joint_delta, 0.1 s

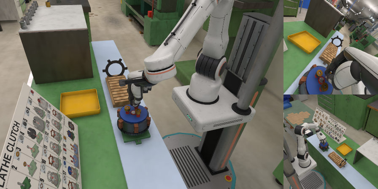R joints -32 4 120 -65 97 105, 452 74 979, 2 -7 -100, 2 -100 7, 0, tips 25 59 173, 33 72 177, 8 65 170, -14 60 80, -31 59 73. Torso joints 489. Base. Camera 642 705 1498, -26 -77 -59, -95 30 4

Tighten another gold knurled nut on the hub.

R520551450521569537500t500519493i496484495m500502502r500500500l500500500 B500500500
